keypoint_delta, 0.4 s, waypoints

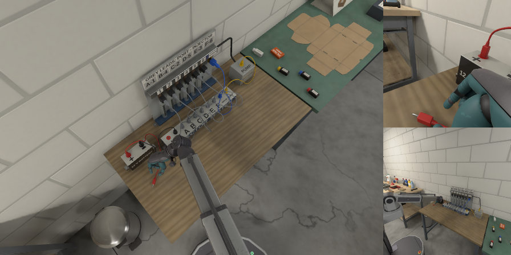R -198 1119 282, -13 85 -51, -97 -1 23, 12, tips 15 26 122, 15 69 123, 7 37 86, -9 32 78, -19 32 70. Base. Camera 1949, -2 90 43, 100 2 0

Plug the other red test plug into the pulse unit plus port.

R495515478488501503512501498t500510497i501492498m500500500r500499499l501500499 B500500500
